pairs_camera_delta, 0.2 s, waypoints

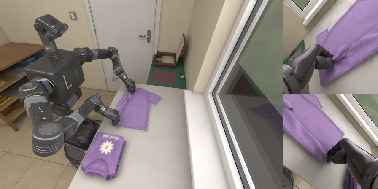R -186 182 888, -1 75 66, 100 0 1, 0, tips 15 40 126, 22 53 126, 4 50 125, -13 47 122, -28 49 110. L -96 -16 1119, 0 75 66, -93 -24 28, 0, tips 16 -46 123, 23 -57 127, 3 -51 127, -13 -47 122, -28 -48 109. Base. Camera 749, 1 -75 -66

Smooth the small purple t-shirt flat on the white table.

R: position x=+0 y=+0 z=+0 thumb thumb_x=+7 thumb_y=+48 thumb_z=-30 index index_x=-3 index_y=-29 index_z=-14 middle middle_x=+1 middle_y=-12 middle_z=-7 ring ring_x=+0 ring_y=+1 ring_z=+0 little little_x=+0 little_y=+0 little_z=+0 | L: position x=-1 y=+2 z=+2 rotation rx=+0.2 ry=-0.4 rz=+0.5 grip=+1 thumb thumb_x=+5 thumb_y=-40 thumb_z=-27 index index_x=-4 index_y=+31 index_z=-15 middle middle_x=+3 middle_y=+18 middle_z=-10 ring ring_x=+0 ring_y=+0 ring_z=+0 little little_x=+0 little_y=+0 little_z=+0 | base forward=+0 left=+0 turn_left=+0.0
